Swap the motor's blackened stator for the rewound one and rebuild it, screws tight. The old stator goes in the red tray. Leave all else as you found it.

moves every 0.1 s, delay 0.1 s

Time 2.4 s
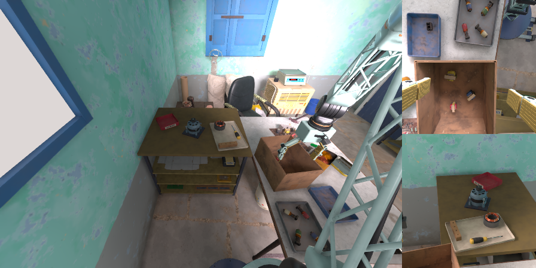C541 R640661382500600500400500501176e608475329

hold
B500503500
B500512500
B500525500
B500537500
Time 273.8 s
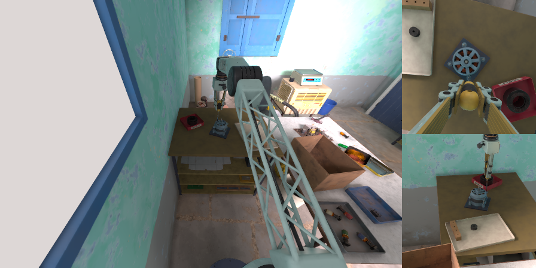C541 R540654515500600500401500484029e547555398

R500501500500459500500
R500500500500459500500
R500499500500460500500
R500500501500460500500
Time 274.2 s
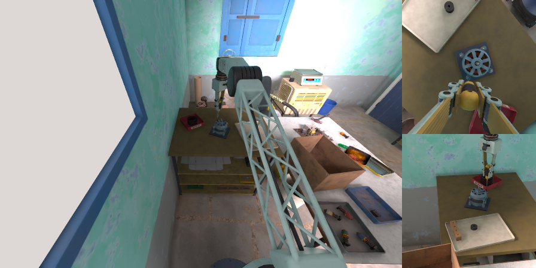C541 R540654515500600500429500429029e547556398

R501500500500459500500
R501500500500459500500
R500499500500459500500
R499501501500463500500
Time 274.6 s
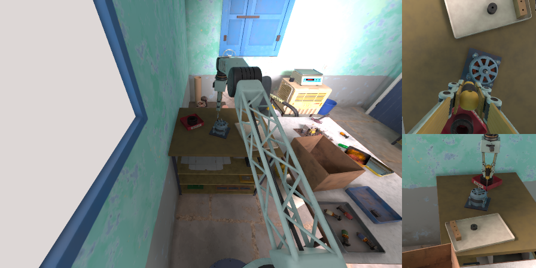C541 R540654515500600500483500402029e547556398

R500504501500471500500
R500506500501481500500
hold
R500502500500498500500
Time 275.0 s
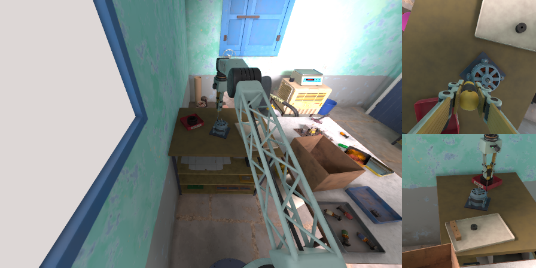C541 R540655515500600500526500404030e547557398

hold
hold
R500502500501518500500
R500502500500535500500
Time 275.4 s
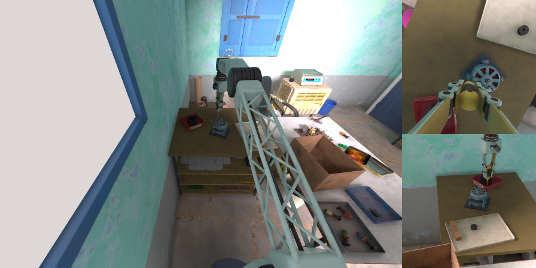C541 R540655516500600500528500404029e547557398

R500502499500541500500
R500502500500541500500
R500502499500542500500
R500502500500542500500
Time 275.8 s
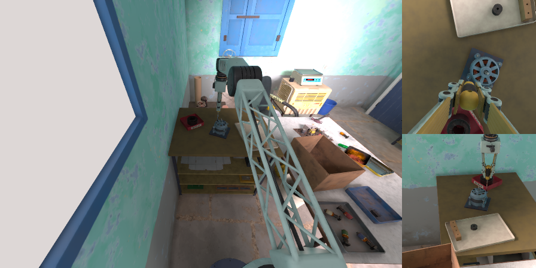C541 R540655515500600500474500403029e546556398

R500502500500542500500
R500502500500541500500
R500502500500531500500
hold
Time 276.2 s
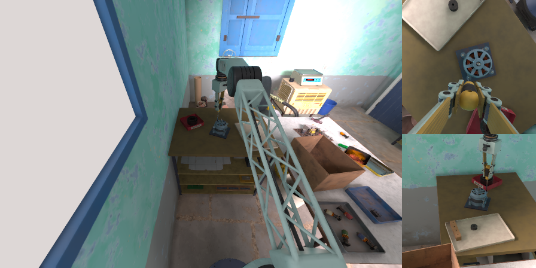C541 R540655515500600500423500436029e546556398

R500502500500504500500
hold
hold
R500502500500503500500
